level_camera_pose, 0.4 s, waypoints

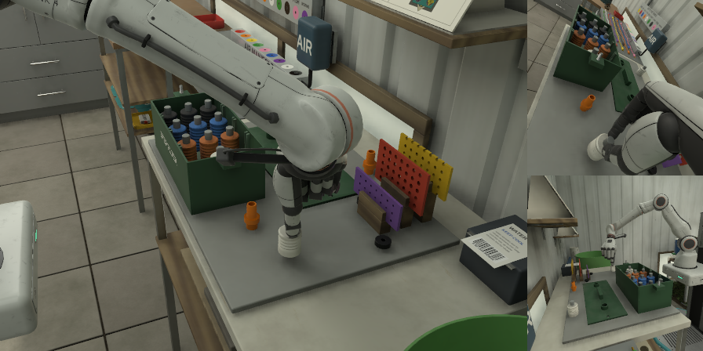R 50 514 697, 0 100 7, 4 -7 100, 1, tips 22 50 176, 23 81 178, 10 64 89, -14 60 80, -31 59 72. Base. Camera 612, 0 52 85, 100 0 0
R512629424500600507504493600001t500500500i500500500m500500500r500500500l500500500 B500500500

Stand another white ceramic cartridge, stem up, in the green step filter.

R490605442500600506509494599001t502511497i501490497r500501499l501500500
